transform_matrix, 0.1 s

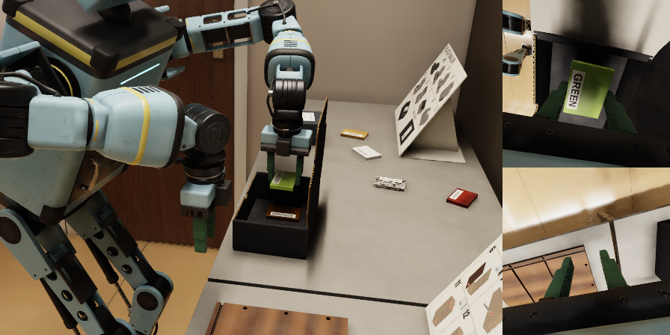R 428 -280 143, -1 0 -100, -11 99 0, 40. L 474 90 98, -1 2 -100, 100 8 -1, 54. Base. Camera 762 -1033 669, -28 86 -43, 95 32 1
right matrix: -0.993 -0.114 -0.008 0.428 -0.114 0.993 0.001 -0.280 0.008 0.002 -1.000 0.143; gripper: 0.040
left matrix: -0.080 0.997 -0.014 0.474 0.997 0.080 0.016 0.090 0.017 -0.013 -1.000 0.098; gripper: 0.054
base: 0.000 0.000 0.000

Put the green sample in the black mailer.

right matrix: -0.993 -0.114 -0.009 0.428 -0.114 0.993 0.001 -0.279 0.009 0.002 -1.000 0.144
left matrix: -0.114 0.994 -0.005 0.478 0.993 0.114 0.011 0.079 0.011 -0.004 -1.000 0.055; gripper: 0.044
